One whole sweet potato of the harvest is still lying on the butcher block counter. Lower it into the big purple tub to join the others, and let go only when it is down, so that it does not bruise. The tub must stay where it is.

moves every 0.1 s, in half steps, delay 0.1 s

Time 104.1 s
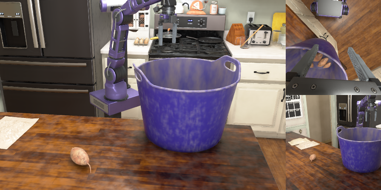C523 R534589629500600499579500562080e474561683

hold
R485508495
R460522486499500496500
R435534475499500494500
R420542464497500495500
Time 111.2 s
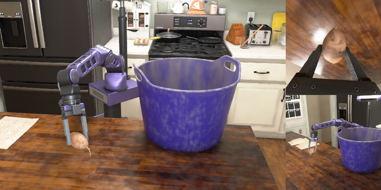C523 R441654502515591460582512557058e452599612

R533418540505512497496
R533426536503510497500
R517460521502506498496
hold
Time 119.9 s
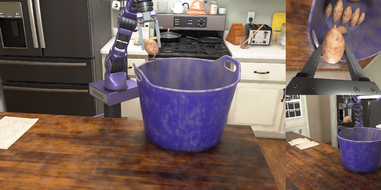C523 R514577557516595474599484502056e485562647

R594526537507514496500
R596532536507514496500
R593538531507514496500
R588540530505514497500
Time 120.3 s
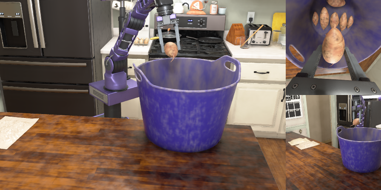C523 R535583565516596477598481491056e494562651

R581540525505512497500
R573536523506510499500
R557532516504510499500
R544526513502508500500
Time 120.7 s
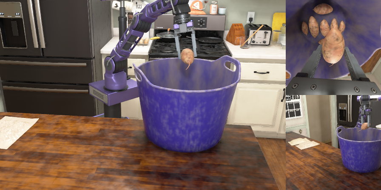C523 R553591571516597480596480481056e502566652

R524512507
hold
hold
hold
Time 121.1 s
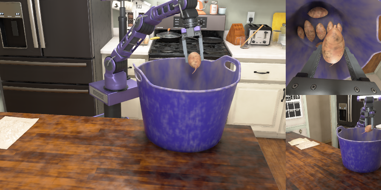C523 R560595572515597480595480478055e505568652

R500528490497498503500
R499560478493496506500e516496519
R501582469492494510500e522504516
R500594465490494512500e522510507
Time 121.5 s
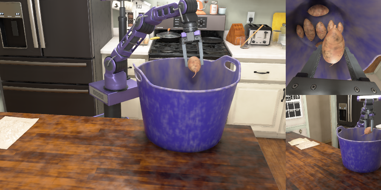C523 R560602570514597478596482480055e506568654

R500602463490494512500
R500604465490492512500
R499604469490492512500
R500606473491494514500
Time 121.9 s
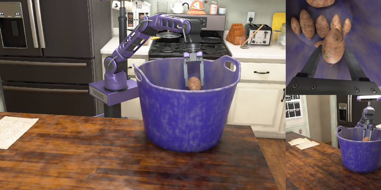C523 R560623562506596473598490486055e511571655

R502600479490494512500
R498596484492494510500
R498580492495496507500
R501566496
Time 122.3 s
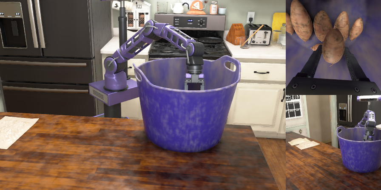C523 R559646557499594466600498491055e517577655

R500548498
R498534500
R500518500
hold
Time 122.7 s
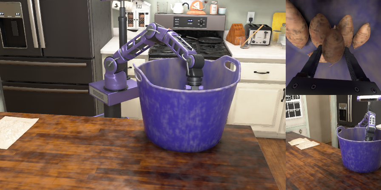C523 R559658557497594466600500492055e520580654

R500496500
hold
hold
hold
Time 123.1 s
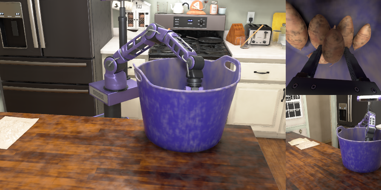C523 R559659557497594466600500492055e520580654

R500500502
R498504502
R498504502
R499504504
R499506504
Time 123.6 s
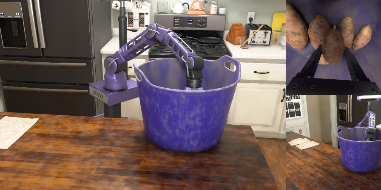C523 R559659557497594466600500492055e520580654

R500506502
R500506500
R500498500
hold
hold
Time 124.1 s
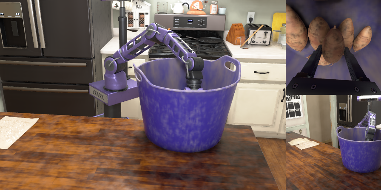C523 R559660557497594466600500492056e520580654

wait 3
R500500500
R500502500500500500524
hold
hold
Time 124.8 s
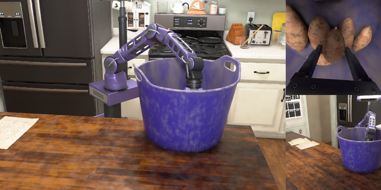C523 R559660557497594466600500492068e520580654

hold
R500496500
R500474500
R498448502
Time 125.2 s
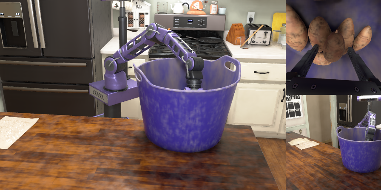C523 R559659557497594466600500492079e520580654

R493420508
R490402510
R483392518
R479394523
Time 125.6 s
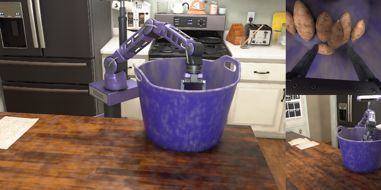C523 R558641559497594466600500492079e516575656

R474396530
R469398534
R465400538
R464404539
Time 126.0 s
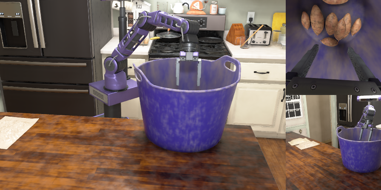C523 R552618566498594466600499492079e509565662

R467412538
R471418535
R475430528
R482446520
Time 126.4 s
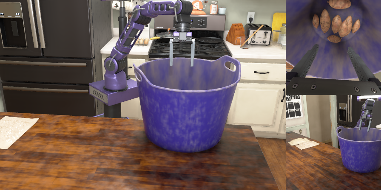C523 R545599574498594466600499492079e501558668

R492470510
hold
hold
R500502500
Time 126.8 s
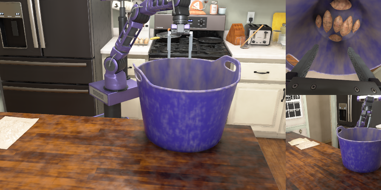C523 R543593576497594466600500491079e499557669

hold
hold
hold
hold
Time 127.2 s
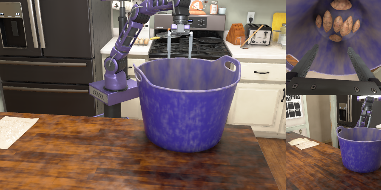C523 R543593576497594466600500491079e499557669

hold
hold
hold
hold
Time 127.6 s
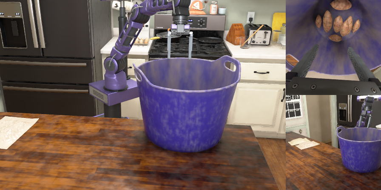C523 R543593576497594466600500491079e499557669

done
